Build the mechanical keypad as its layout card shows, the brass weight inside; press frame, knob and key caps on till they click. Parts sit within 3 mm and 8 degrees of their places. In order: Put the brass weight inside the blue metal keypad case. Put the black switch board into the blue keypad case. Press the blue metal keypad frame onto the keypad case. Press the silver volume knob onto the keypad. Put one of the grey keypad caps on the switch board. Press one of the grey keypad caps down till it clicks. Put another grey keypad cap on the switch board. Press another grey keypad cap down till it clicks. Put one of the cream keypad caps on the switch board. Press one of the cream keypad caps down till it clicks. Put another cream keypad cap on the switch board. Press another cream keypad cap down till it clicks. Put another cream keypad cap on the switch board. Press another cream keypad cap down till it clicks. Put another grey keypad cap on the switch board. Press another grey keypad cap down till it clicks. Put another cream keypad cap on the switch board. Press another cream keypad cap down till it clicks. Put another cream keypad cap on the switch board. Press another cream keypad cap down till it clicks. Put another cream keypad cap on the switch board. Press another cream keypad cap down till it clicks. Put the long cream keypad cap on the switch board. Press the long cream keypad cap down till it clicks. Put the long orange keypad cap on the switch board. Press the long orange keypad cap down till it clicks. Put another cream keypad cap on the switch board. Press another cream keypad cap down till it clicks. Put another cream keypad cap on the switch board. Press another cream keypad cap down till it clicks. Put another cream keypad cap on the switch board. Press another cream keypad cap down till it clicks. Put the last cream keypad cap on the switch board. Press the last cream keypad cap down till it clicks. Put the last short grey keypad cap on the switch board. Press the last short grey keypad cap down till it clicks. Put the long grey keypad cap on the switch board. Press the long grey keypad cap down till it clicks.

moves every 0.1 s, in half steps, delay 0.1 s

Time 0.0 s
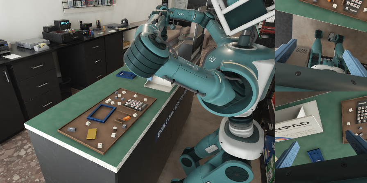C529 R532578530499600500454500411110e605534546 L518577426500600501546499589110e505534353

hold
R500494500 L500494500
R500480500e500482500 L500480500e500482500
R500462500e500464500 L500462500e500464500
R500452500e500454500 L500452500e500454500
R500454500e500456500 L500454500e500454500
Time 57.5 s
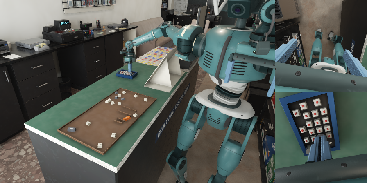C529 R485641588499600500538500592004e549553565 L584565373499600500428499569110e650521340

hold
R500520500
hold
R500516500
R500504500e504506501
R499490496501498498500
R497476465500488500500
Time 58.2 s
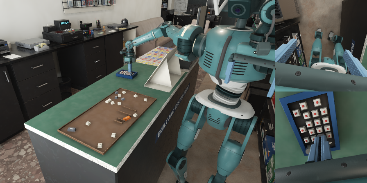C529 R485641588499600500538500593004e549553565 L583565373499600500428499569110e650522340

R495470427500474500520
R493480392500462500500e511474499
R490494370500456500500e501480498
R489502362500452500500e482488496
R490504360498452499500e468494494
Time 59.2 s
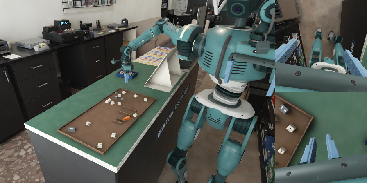C529 R481637530499600500470499595024e540547562 L583565373499600500428499569110e650521340

R490510364500454500500e417528464
R491514375500456500500
R492518390498462499500
R494520424498474499500
R497520459500486500500
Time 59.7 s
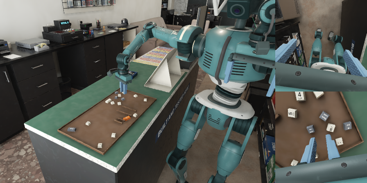C529 R479640496500600500434500576024e518553552 L583565373499600500428499569110e650522340

R499514485500494500500
hold
hold
hold
R501508503500504500500
R503518505500506500500
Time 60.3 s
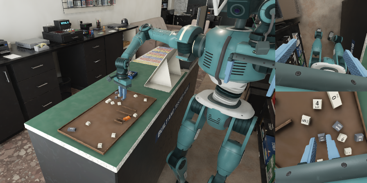C529 R478643491500600500430500571024e514555549 L583565373499600500428499569110e650522340

R501524504
R499524502
R500516500
R500506500499500502485
hold
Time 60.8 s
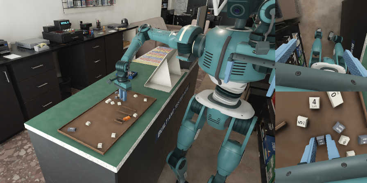C529 R479648491500600500431500573023e512555548 L583565373499600500428499569110e650522340

hold
hold
R496504499500500500500
R498502499
hold
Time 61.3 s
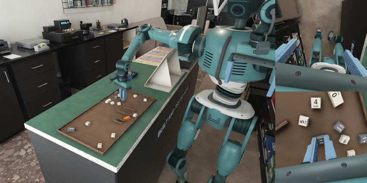C529 R479647491499600499431500573016e513555548 L583565373499600500428499569110e650522340

hold
hold
R499502502
hold
R499500502500500500510
R499500502500500500509
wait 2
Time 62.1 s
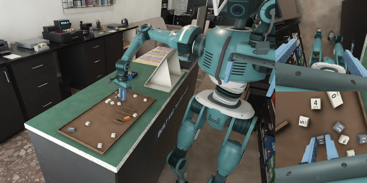C529 R478647491499600499431500573025e513555548 L583565373499600500428499569110e650522340

hold
R502506501
R503512503501500498500
hold
hold
hold
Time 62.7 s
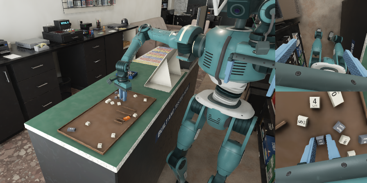C529 R479648491500600499431500573025e512555548 L583565373499600500428499569110e650522340

R500488500
R501480498
R501494498
R500516500
R500518500
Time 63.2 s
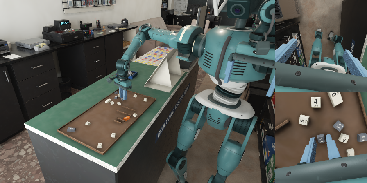C529 R479647491500600499431500573025e513555548 L583565373499600500428499569110e650522340

R498508499500500500484
hold
hold
hold
R499500502
R499488502
